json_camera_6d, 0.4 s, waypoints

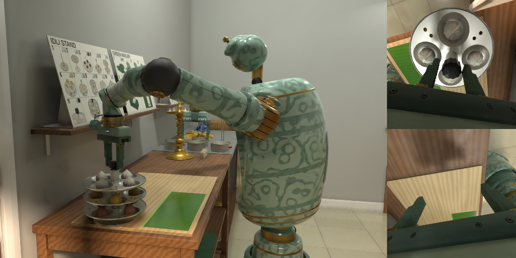R 6 38 1585, -4 100 -3, 99 4 -13, 110. L -252 110 1060, -1 99 13, -78 -9 62, 45. Base. Camera 448, 1 -99 -14
{"right": {"position": [0.006, 0.038, 1.585], "rotation": [0.125, 0.037, 0.992, 0.991, 0.035, -0.126], "gripper": 0.110}, "left": {"position": [-0.252, 0.110, 1.060], "rotation": [-0.627, 0.097, -0.773, -0.779, -0.087, 0.621], "gripper": 0.045}, "base": [0.000, 0.000, 0.000]}

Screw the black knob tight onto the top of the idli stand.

{"right": {"position": [0.006, 0.039, 1.585], "rotation": [0.125, 0.037, 0.992, 0.991, 0.035, -0.126], "gripper": 0.110}, "left": {"position": [-0.252, 0.110, 1.059], "rotation": [0.097, 0.131, -0.987, -0.995, 0.009, -0.096], "gripper": 0.045}, "base": [0.000, 0.000, 0.000]}
